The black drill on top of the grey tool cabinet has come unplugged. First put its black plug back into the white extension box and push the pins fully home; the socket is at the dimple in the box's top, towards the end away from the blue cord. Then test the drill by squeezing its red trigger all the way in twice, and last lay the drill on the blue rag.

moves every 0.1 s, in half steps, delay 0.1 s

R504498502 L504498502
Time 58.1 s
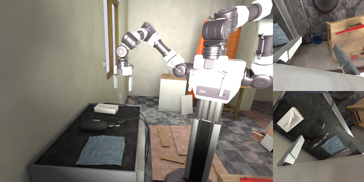C518 R480569470500600500586500450104e519477516 L572545388500600500586500450104e638459412

R504494502 L504494502
R504484502e498486496 L504484500e494488498
R504468500e496470496 L504470500e494472498
R504454500e496458496 L504456502e494458498
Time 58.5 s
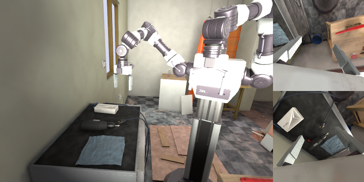C518 R480567470500600500586500450104e520476516 L572543388500600500586500450104e638459412

R504444502e500452494 L504446502e496456500
R504440502e502450494 L504442502e496456502
R504446502e500452494 L504448502e496456502
R502454500e496456494 L504454502e494458500
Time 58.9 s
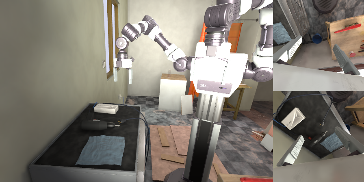C518 R480556470500600500586500450104e520467516 L572532388500600500586500450104e638449413

R502458500e496458496 L502456500e494460498
R502454500e498458496 L502454500e494458498
R504454502e498456496 L504456502e494458498
R504452502e498456496 L504454502e496458498
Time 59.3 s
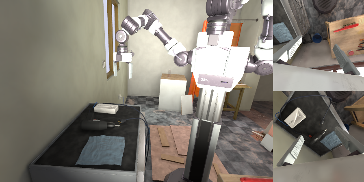C518 R480546470500600500586500450104e520456516 L572523388500600500586500450104e638438413

R504454502e496458496 L504454502e494458498
R504456502e496458496 L504456502e494458498
R504464502e492462497 L504466502e492460495
R504476502e492472497 L504478500e492470495
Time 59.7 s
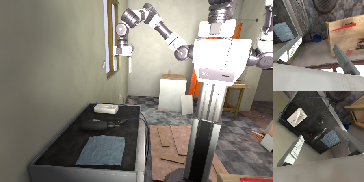C518 R480539470500600500586500450104e520449516 L572515388500600500586500450104e638431413

hold
hold
hold
L504496502
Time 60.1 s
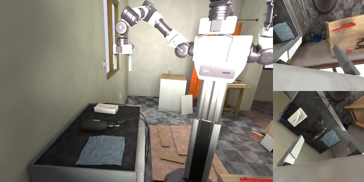C518 R480537470500600500586500450104e519445516 L572513388500600500586500450104e638427412

hold
hold
R502498504
R499500508498498502500
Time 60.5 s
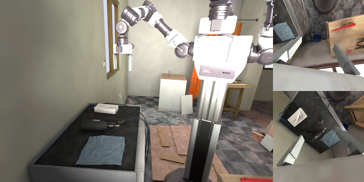C518 R480537470500600500586500450104e519445516 L572513388500600500586500450104e638427412

R493504519498494504500
R490510531498488506500
R485516541496484506500
R484522549497480508500e495528544
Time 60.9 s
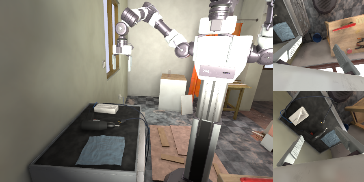C518 R478539475497600498590502456104e520447522 L572513388500600500586500450104e638427412

R482530553497476508500e496536550
R484540557497472510500e496544554
R486548557499468510500e496550558
R490556555501462512500e492558559
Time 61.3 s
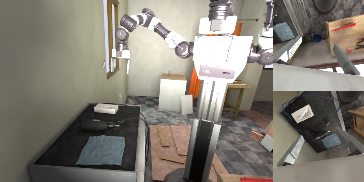C518 R474546485492600495595506471104e520453530 L572513388500600500586500450104e638428412

R496568548501456512500e490566555
R501578538503450512500e488574551
R506582526503446512500e485582543
R509584511505440512500e483586535
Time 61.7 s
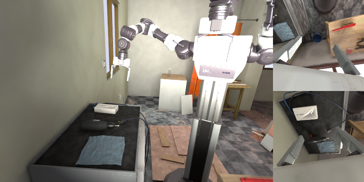C518 R472562494486599492599514507104e518470545 L572513388500600500586500450104e638427412

R514586497507434512500e478590522
R517584481509430513500e475590512
R518578467511426515500e472588502
R517568455511424517500e471582494
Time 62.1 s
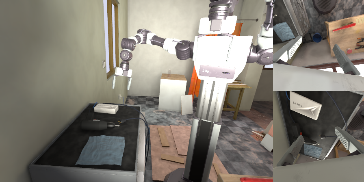C518 R475580491482598489583521552104e514487548 L572513388500600500586500450104e638428412

R516558445511422519500e471574484
R514548439514422523500e468566472
R511538435516422525500e467556466
R509524433516426525500e469546462
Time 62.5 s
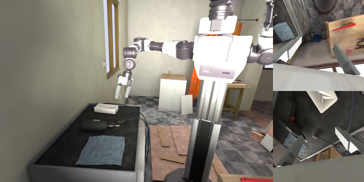C518 R477590479474596486540523589104e508501543 L572513388500600500586500450104e638428412

R507514435516430525500e471536462
R504504440516436527500e475528462
R502498442514440527500
R500492450514448525500
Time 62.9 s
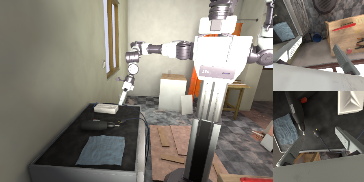C518 R477592468465592483497517599104e504506537 L572513388500600500586500450104e638428413

R499490458514454523500
R499488464511462519500
R500488472509470517500
R501488480507480514500
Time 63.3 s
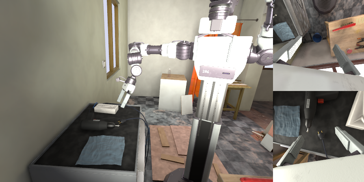C518 R476591459457588479463504593104e500508530 L572513388500600500586500450104e638428413

R501492490505488508500
hold
R502496500
hold
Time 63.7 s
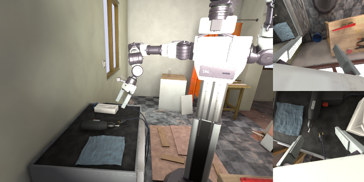C518 R476590457455587478458501591104e499508529 L572513388500600500586500450104e638428413

hold
hold
R504498500
hold
R506496502
R508496501
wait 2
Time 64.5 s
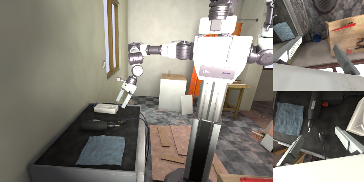C518 R476590457455587478458501591104e499508529 L572513388500600500586500450104e638428413

hold
R506512502498500502460
R508530503498500506460
R513554507497500508460
